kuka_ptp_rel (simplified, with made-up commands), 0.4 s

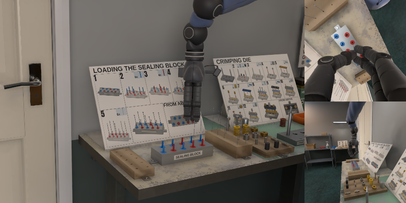R joints 121 27 -117 108 -66 26 59, 716 -68 150, -6 7 -100, -36 93 9, 0, tips 0 -7 176, 15 6 178, -15 5 177. Torso joints 568. Base. Camera 167 1181 559, 47 -84 -26, -87 -50 3

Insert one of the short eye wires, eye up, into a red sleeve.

PTP_REL {A1 -0.64, A2 0.08, A3 -0.81, A4 0.01, A5 1.32, A6 -0.50, A7 0.03}
SET_index({index_x 0.0, index_y -0.3, index_z -1.2})
